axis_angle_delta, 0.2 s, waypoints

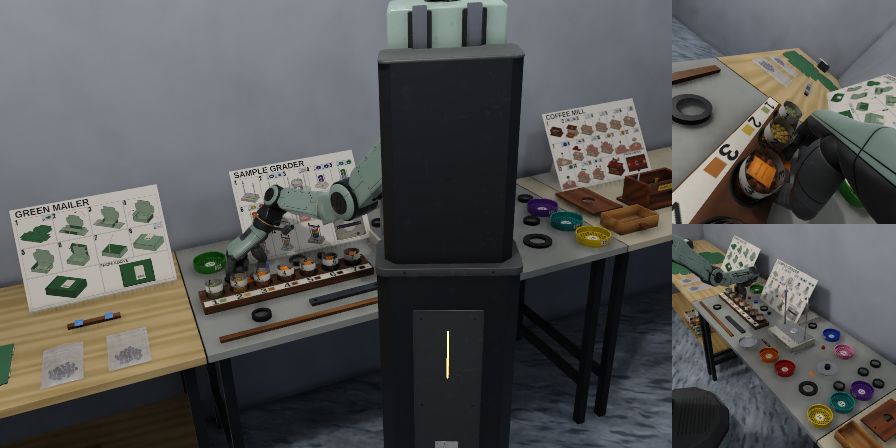R 421 544 22, -3 2 -100, -44 90 3, 5, tips 22 37 128, 24 70 131, 8 53 84, -14 49 74. Base. Camera -1177 72 957, 90 11 -42, 9 -99 -6

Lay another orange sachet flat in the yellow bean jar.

position: 0.0 0.0 0.7; rotation: -0.81 0.59 -0.05 0.1; gripper: 0.3; thumb: 0.0 0.1 -0.1; index: 0.0 -0.2 -0.1; middle: 0.0 0.0 0.0; ring: 0.0 0.1 0.0
base: 0.0 0.0 0.0
